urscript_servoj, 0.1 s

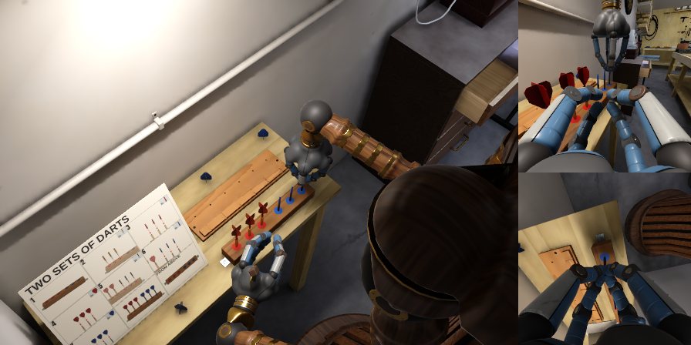R joints -4 -1 -10 102 0 -101 -106, 519 -134 121, 0 0 -100, -50 87 0, 0, tips 0 -9 178, 10 0 179, 0 10 179, -9 0 179. L joints 8 -15 8 73 96 -82 13, 442 79 109, 43 -90 -2, -63 -31 71, 18, tips 0 19 179, 18 0 178, 0 -19 179, -19 0 179. Torso joints 712. Base. Camera 46 575 1431, 37 -40 -84, -70 -71 3
servoj([-0.0635, -0.0112, -0.1762, 1.7848, -0.0044, -1.7698, -1.8549]) # right
rq_move(255) # right
set_thumb([0.000, -0.009, 0.178]) # right
set_index([0.010, 0.000, 0.179]) # right
set_middle([0.000, 0.010, 0.179]) # right
set_ring([-0.009, 0.000, 0.179]) # right
servoj([0.1328, -0.2597, 0.1432, 1.2775, 1.6760, -1.4374, 0.2300]) # left
rq_move(232) # left
set_thumb([0.000, 0.019, 0.179]) # left
set_index([0.018, 0.000, 0.178]) # left
set_middle([0.000, -0.019, 0.179]) # left
set_ring([-0.019, 0.000, 0.179]) # left
set_torso([0.712])
set_base([0.000, 0.000, 0.0000])

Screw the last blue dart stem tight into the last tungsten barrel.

servoj([-0.0663, -0.0126, -0.1717, 1.7860, -0.0036, -1.7695, -2.2454]) # right
set_thumb([0.001, 0.001, 0.173]) # right
set_index([-0.005, 0.001, 0.170]) # right
set_middle([0.000, -0.006, 0.170]) # right
set_ring([0.006, 0.001, 0.170]) # right
rq_move(231) # left
set_index([0.019, 0.000, 0.178]) # left
set_middle([0.000, -0.019, 0.178]) # left
set_base([0.000, 0.000, 0.0002])
